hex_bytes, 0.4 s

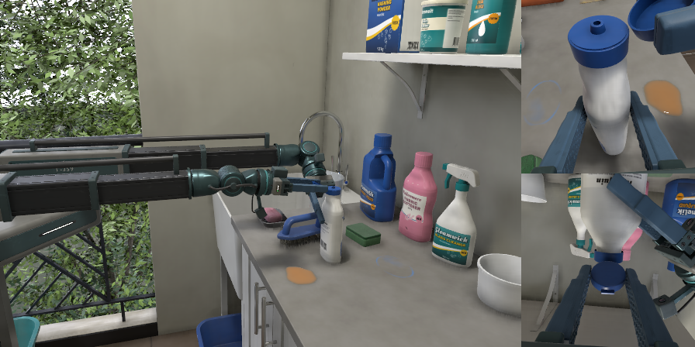R 156 342 1013, 96 13 25, -25 0 97, 39. L 195 440 1027, 20 54 -82, -97 0 -24, 45. Camera 1468, 0 29 96, 100 -1 0

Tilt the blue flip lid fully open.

8098037B07EB7FD80C4E68068058077F57F57F8000
